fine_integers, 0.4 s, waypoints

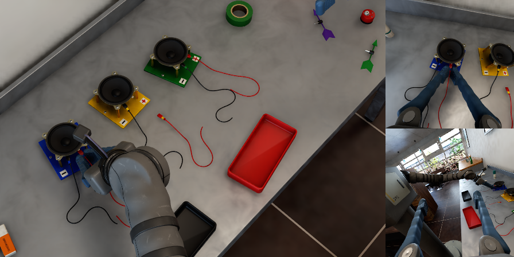R 388 -250 1094, 9 99 -8, 97 -10 -23, 124. L 742 121 831, 63 -18 -75, -28 -96 0, 3. Camera 335 503 1950, 20 -43 -88, -88 -48 3
38801,-25013,109446,-14340,-10357,-10640,12400,74239,12120,83069,28242,-4036,10631,281

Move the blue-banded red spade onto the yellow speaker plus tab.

38771,-24992,109466,-14339,-10362,-10642,12400,73301,12396,82615,28274,-4054,10535,26
